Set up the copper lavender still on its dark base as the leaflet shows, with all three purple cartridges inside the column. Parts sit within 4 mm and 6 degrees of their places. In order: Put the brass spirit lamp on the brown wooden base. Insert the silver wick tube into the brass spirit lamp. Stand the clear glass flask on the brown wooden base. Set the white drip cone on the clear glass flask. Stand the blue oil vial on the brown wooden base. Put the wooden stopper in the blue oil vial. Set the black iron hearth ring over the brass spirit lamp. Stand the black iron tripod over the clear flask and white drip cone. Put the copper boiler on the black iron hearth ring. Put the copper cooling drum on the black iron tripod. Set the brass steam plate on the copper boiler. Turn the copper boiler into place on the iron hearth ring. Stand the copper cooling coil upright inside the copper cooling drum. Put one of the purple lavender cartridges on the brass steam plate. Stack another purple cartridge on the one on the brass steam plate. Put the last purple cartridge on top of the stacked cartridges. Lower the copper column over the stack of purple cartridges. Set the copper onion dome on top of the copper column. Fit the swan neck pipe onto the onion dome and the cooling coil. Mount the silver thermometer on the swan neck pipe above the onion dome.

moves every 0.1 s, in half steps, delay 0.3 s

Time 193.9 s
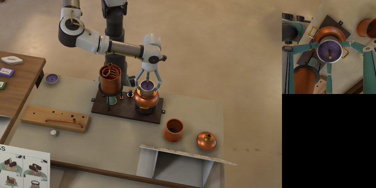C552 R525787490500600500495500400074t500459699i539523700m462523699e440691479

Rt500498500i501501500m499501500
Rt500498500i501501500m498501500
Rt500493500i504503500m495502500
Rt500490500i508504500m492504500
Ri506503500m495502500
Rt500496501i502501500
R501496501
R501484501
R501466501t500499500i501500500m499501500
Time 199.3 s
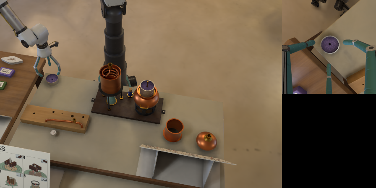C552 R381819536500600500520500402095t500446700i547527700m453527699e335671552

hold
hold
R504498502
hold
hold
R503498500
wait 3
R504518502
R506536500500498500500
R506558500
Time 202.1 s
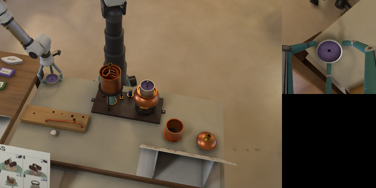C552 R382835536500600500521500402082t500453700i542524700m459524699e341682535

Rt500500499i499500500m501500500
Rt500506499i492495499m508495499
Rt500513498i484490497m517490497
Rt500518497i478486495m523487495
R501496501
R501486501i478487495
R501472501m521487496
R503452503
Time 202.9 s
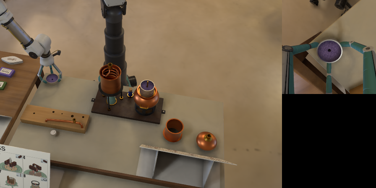C552 R382835536500600500521500402071t500459699i537522699m463522699e341682535

R504434502
R506414497
R507396493
R510378490500502497500e477418598
R516364485e484414597
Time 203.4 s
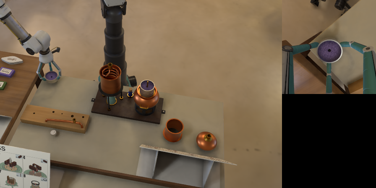C552 R382825535499600500521500402071t500459699i537522699m463521699e338676544

R520358478e491422596
R528356471500500500500
R535358464
R541362459
R550368451e503478535
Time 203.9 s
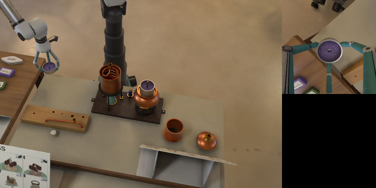C552 R385800531500600500520500402071t500459699i537522699m463521699e334661563

R557374444500502500500i479486495m522488495e501494516
R564382437e500514489
R570388431e498528466
R580396427
R587404423
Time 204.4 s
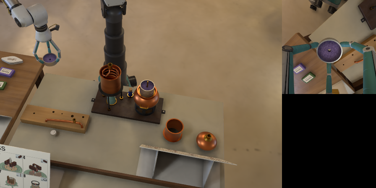C552 R394774521500600500519500402071t500459699i537522699m463522699e335656569

R596416421
R603426420
R611436420500502500500
R618444422
R624454427
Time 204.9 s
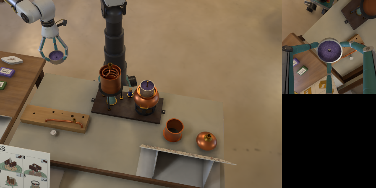C552 R409757508500600500519500402071t500459699i537522699m463522699e335664556

R631464432
R635474439e599544354
R639482446
R643484456499502501500
R645486465
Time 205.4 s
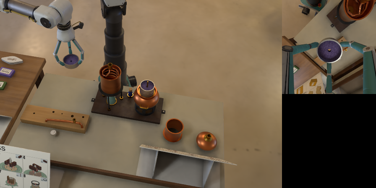C552 R435748491500600501518501402071t500459699i537522699m463522699e351679517

R648484476
R649482483
R649478492e633510419
R650476499499502499500e634502429
R648476506
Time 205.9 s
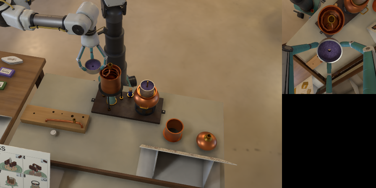C552 R463745483499600501518501402071t500459699i537522699m463522699e377685493

R650478513
R649484519
R648492523
R645506528m521487496
R639522531499502499500
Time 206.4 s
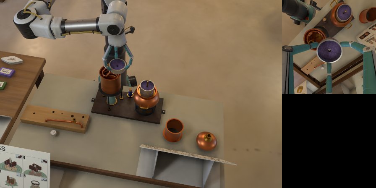C552 R489741483500600501517501401071t500459699i537522699m463522699e400685482

R625548531
R605570530
R574584523
R549586517
R527578511
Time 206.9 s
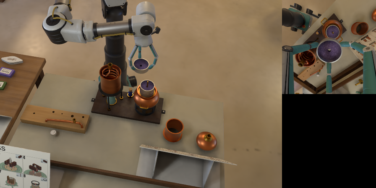C552 R519747488499600501516501401071t500459699i537522699m463521699e432688477

R514564506
R507540504
R504520504
hold
hold
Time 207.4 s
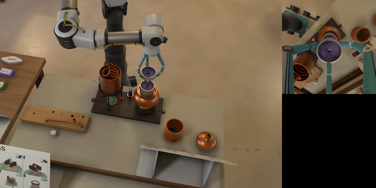C552 R525762490500600501516501401071t500459699i537522699m463521699e437695479

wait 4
R500498503
hold
hold
R501516504
R501534504
R501546504
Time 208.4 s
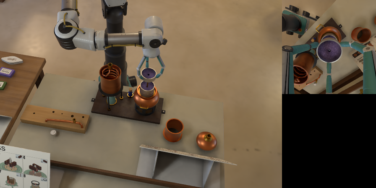C552 R525763490500600500516500401071t500459699i537522699m463521699e437695479

R503544503
R501536501
R501526501
R503520503
R501520504
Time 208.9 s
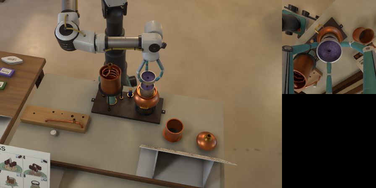C552 R525770490500600500516500401071t500459699i537522699m463521699e437698480

R501526504
R500534503
R501536501
R501534501
hold
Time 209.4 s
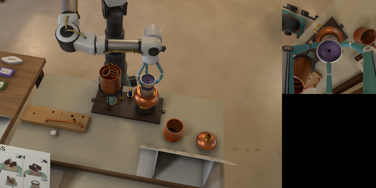C552 R525776490500600500516500401071t500459699i537522699m463521699e437701481

R500512503
hold
hold
hold
Rt500512498i484489497m516490497
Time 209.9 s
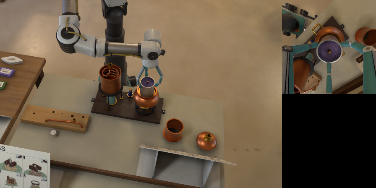C552 R525781490500600500516500401071t500459699i537522699m463521699e437703482

Rt500504499i494496499m505497499
Rt500499500i501500500m499500500
Rt500499500i501501500m499501500
Rt500499500i501501500m499501500
Rt500498500i502501500m498501500
Rt500494500i504503500m495502500
Rt500491500i507504500m493504500
Ri505503500
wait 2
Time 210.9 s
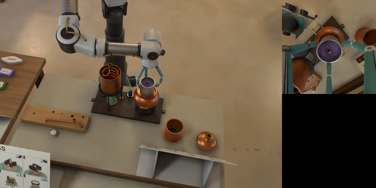C552 R525781490500600500516500401087t500450699i543525699m457525699e436703482

hold
R503496503
R503484503
R503466503
R503446503
R500432503t500498500i502501500m498501500
R500428503t500492500i507504500m493504500
R500434503t500490500i508505500m492505500
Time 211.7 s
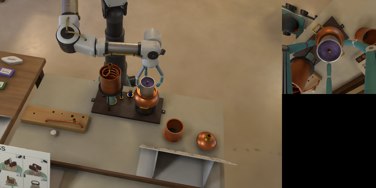C552 R525778490500600500516500401093t500447699i546527699m454527699e437702481

R500456503i506503500
hold
hold
Rt500500501
R503496503
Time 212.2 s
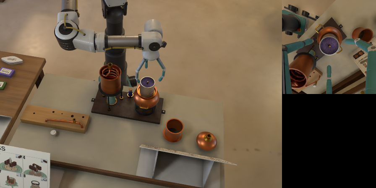C552 R525766490500600500516500401112t500437699i554531699m446531699e437696479

hold
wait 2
B501502500
B505509500
B512519500
B518530501
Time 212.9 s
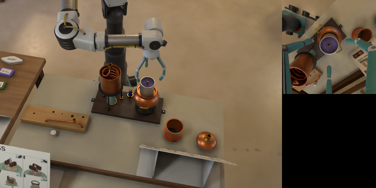C552 R525766490500600500516500401112t500437700i554531699m446531699e437696479

B522539501
B526547501
B530552501
B532554501
B533555501
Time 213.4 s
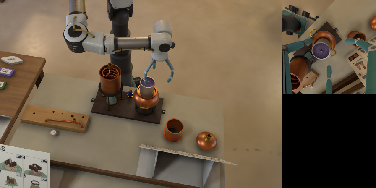C552 R538766487501600501516500401112t500437700i554531699m446531699e452696476

B532555501
B531553502
B529549502
B525543501
B520535501
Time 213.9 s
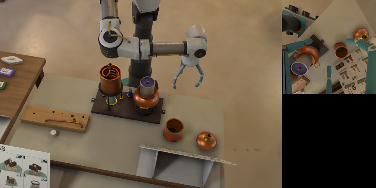C552 R576766480500600500517500401112t500437700i554531699m446531699e492696468

B515526501
B509516500
hold
hold
hold
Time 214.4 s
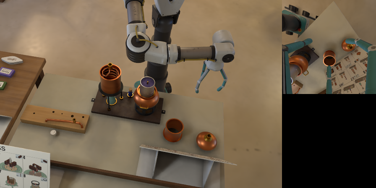C552 R599766476500600500517500401112t500437700i554531699m446531699e509696464

hold
hold
hold
hold
hold
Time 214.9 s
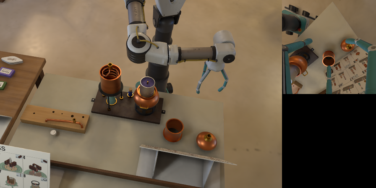C552 R598766475500600500517500401112t500437700i554531699m446531699e510696464

hold
hold
R487500493
R475506482
R457524469500498500500
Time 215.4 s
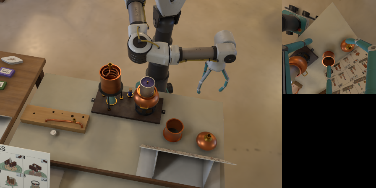C552 R599766476500600500517500401112t500437700i554531699m446531699e511696464

R445546459
R432568451
R424582443500498500500
R418592440499496501500
R417598438
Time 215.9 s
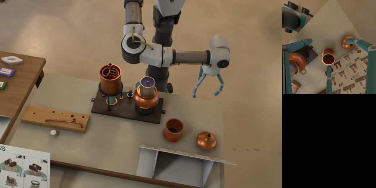C552 R592770470500600501518500402112t500437700i554531699m446531699e505697464

R417600438
R420598441499498499500
R427590445499498499500
R435580451499496499500
R446566460
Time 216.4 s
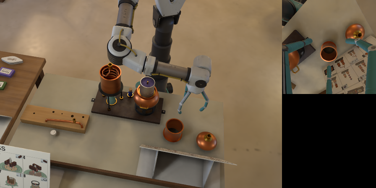C552 R576789458500600500519500402112t500437700i554531699m446532699e490703467

R459550468
R475532482
R486516491499500501500
hold
hold
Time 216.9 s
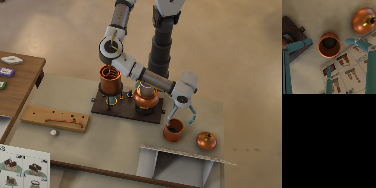C552 R564804449500600500521500402112t500437700i554531699m446532699e481708470

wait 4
R504496504
hold
hold
hold
R501498501
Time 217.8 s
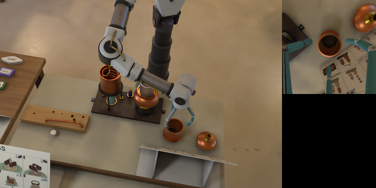C552 R563805448500600500521500402112t500437700i554531699m446532699e481708470

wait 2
R501518501
R501540501
R501564501
R501574501
R501572501
R501560501
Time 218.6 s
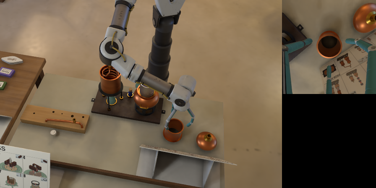C552 R564808448500600500521500402112t500437700i554531699m446532699e481709471

R500540503
hold
hold
hold
hold
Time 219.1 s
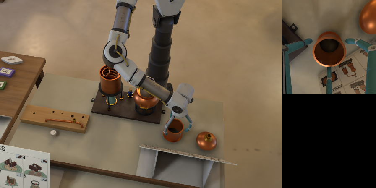C552 R564821448500600500521500402112t500437700i554531699m446532699e485715473

hold
Rt500504500i496498500m505497501
hold
Rt500504499i496497500m505497500
Rt500504500i496497500m504498500
Rt500505500i496498500m504497500
Rt500505500i495498500m504497500
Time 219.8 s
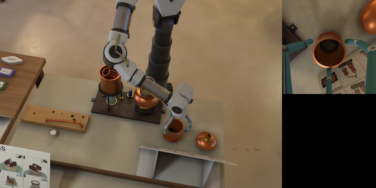C552 R564821448500600500521500402105t500440700i551530699m450529700e485715473

Rt500505500i495498500m504497500
Rt500505500i496497500m504498500
Rt500505500i496497500m501500500
Rt500505500i500499500m499500500
Ri494497500m506497500
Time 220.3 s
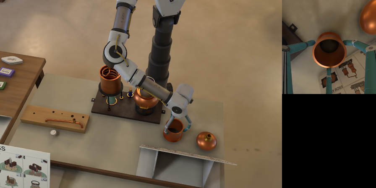C552 R564821448500600500521500402090t500449700i544526699m456526700e485715473

Rt500514498i481490497m520489497
Rt500523496i469482494m532482494
Rt500526495i466480492m534480492
R501490501
R501478501
R501458501
R501436501t500524496
R501412504500502500500
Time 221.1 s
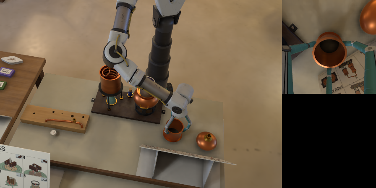C552 R564821448500600500521500402084t500454699i542525699m458525699e485715473

R497392506
R494374511
R488360517500502500500
R481354523501502501500
R475352532501502501500
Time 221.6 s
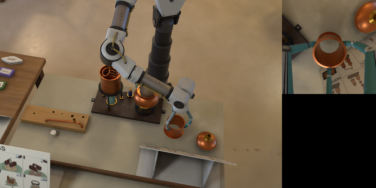C552 R563809448500600500521500402084t500454699i542525699m458525699e482710471

R466354540501502501500
R456360550501502501500
R446368562
R437380573501504501500
R427396586
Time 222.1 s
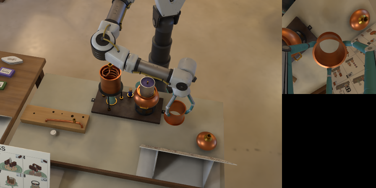C552 R560782452500600500519500402084t500454699i542525699m458525699e473698469

R416412595
R411428601501502501500
R409440602
R415452599501502501500
R421464591501502501500
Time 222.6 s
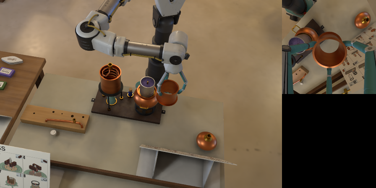C552 R545758468500600500517500402084t500454699i542525699m458525699e455686475

R435478577
R450498561501502501500
R468508541
R484508524
R494502511
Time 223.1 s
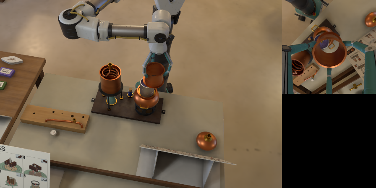C552 R530750484500600499516499401084t500454699i542525699m458525699e442683483

hold
hold
R500514506
R500530508
R500540508499500499500i466481492
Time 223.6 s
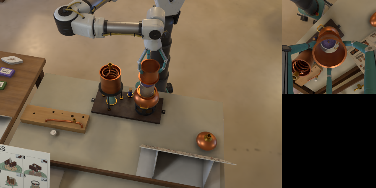C552 R526752489500600500516500401084t500454699i542525699m458525699e438683486

R500540506
R501532504
R501526504
R503518503
R503516503
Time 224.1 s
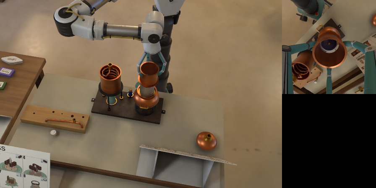C552 R525758490500600500516500401084t500454699i542526699m457525699e437685487

R501518504i467479492m535481492
R500526503
R501536504
R503546503
R503554503
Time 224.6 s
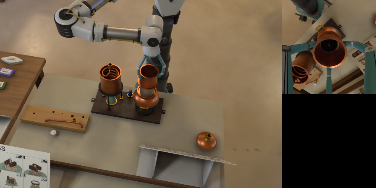C552 R525763490500600500516500401084t500454699i542526699m458525699e437687488

R503556503
R501550504
R500542503
R501532504i465482492m533479492
R503524503e496500504
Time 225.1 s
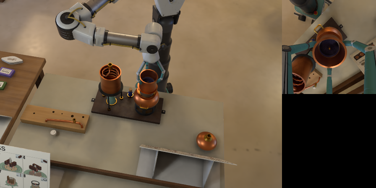C552 R525774490500600500516500401084t500454699i542525699m458526699e438691489

R503518503
R501516501
Ri467480492m535481492
hold
hold
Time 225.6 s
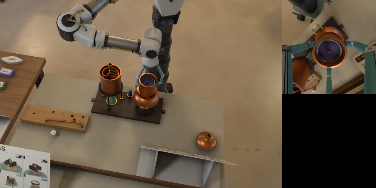C552 R525779490500600500516500401084t500454699i541526699m457525699e438692489

R503500503t500518497i474484495m526486495
Rt500506499i491495499m509495499
Rt500499500i500501500m499500500
Rt500499500i501501500m499500500
Rt500499500i501501500m499501500
Rt500498500i502501500m499501500
Rt500493500i505502500m496503500
Rt500488500i509504500m491505500
Rt500490501i508503500
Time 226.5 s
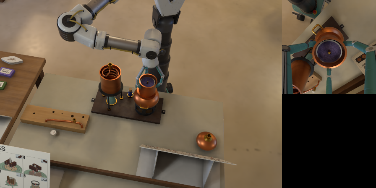C552 R525781490500600500516500401089t500451699i544528699m455526699e438693489

Rm496502500
hold
hold
R500496503
R500482503
